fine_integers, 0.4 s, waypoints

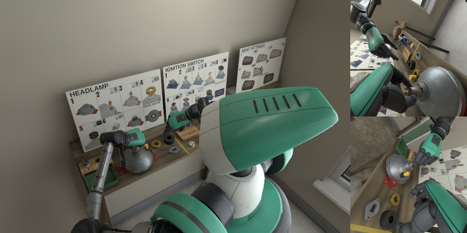R 447 -208 130, 38 -17 -91, 47 88 3, 44, tips 15 7 124, 15 87 125, 6 44 74, -10 40 66, -22 39 60. L 511 -27 117, 43 -24 -87, 39 92 -6, 8, tips 16 -30 124, 16 -61 125, 6 -45 63, -10 -43 56, -22 -42 51. Base. Camera -73 428 901, 49 -60 -63, -75 -66 5
44706,-20830,12952,6618,26323,-1032,4380,1532,651,12404,1503,8681,12528,603,4380,7428,-1005,4032,6613,-2169,3899,5969,51101,-2692,11703,5044,25990,-2129,784,1589,-3030,12403,1625,-6139,12535,641,-4490,6284,-1039,-4289,5612,-2195,-4164,5122,0,0,0

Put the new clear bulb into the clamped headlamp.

44704,-20837,12945,6618,26324,-1031,4382,1532,652,12401,1502,8683,12525,604,4381,7438,-1014,4041,6548,-2146,3899,5975,51080,-2675,11084,5041,26006,-2118,0,1814,-4809,11801,1856,-4453,11938,639,-4493,6276,-1076,-4246,5559,-2126,-4078,5135,-2,2,1
